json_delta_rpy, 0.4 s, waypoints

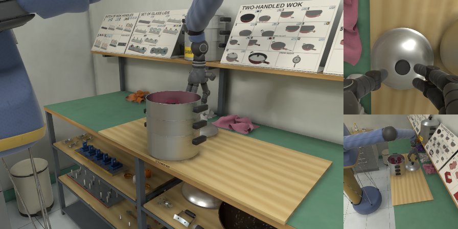R 873 -67 137, 0 0 -100, -100 -2 0, 48, tips 0 -36 176, 15 34 178, -15 35 178. Camera -44 -806 473, 68 67 -31, 70 -71 0

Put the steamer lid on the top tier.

{"arm": {"position": {"x": -0.9, "y": 0.8, "z": -43.1}, "thumb": {"thumb_x": 0.0, "thumb_y": 1.9, "thumb_z": 0.0}, "index": {"index_x": 0.0, "index_y": -2.4, "index_z": 0.0}, "middle": {"middle_x": 0.0, "middle_y": -1.9, "middle_z": 0.0}}}
